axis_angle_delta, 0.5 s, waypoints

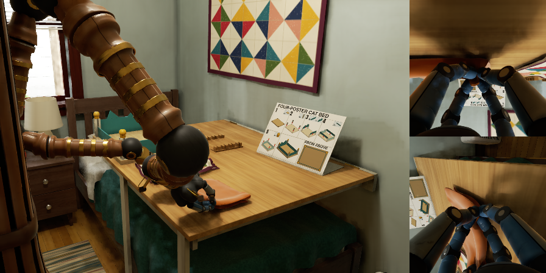R 553 -151 47, 77 0 -64, -46 70 -54, 2, tips 0 -6 179, 10 3 180, -5 16 178, -13 -4 175. L 553 60 47, 77 0 -64, -46 70 -54, 10, tips 0 12 179, 15 0 176, 2 -18 177, -12 -3 179. Base. Camera -83 -1116 645, 51 81 -29, 85 -53 2

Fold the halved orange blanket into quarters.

right position: -0.2 -0.1 0.0; gripper: 3.6; thumb: 0.0 -2.2 0.1; index: 2.1 -0.3 -0.1; middle: 0.5 1.5 0.2; ring: -1.8 0.4 0.4
left position: -0.2 0.0 0.0; rotation: 0.27 -0.92 0.30 0.1; gripper: 3.9; thumb: 0.0 1.9 0.0; index: 1.6 0.0 0.3; middle: -0.2 -1.3 0.1; ring: -1.9 0.3 0.0
